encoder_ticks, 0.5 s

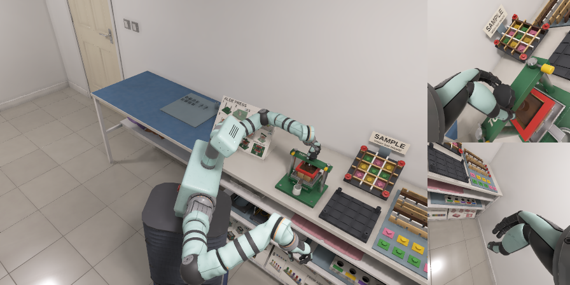R joints -8 107 54 105 130 -96 52, 459 -401 312, -1 0 -100, 100 8 -1, 17, tips 13 24 105, 20 54 105, 5 54 105. L joints 104 70 -67 95 112 -128 136, 604 290 231, 1 -2 -100, -68 -74 1, 62, tips 12 -2 105, 20 -77 106, 5 -77 105. Torso joints 157. Base. Camera 236 -1007 1240, -10 79 -61, 99 15 3
1959,3268,2657,3239,3531,954,2638,17,13,24,105,20,54,105,5,54,105,3226,2843,1285,3131,3326,591,3599,62,12,-2,105,20,-77,106,5,-77,105,157,0,0,2048

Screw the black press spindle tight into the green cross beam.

1960,3266,2659,3240,3533,950,2640,18,13,24,105,20,54,105,5,54,105,3605,2595,589,2818,3803,617,4025,62,12,-2,105,20,-77,106,5,-77,105,156,0,0,2048
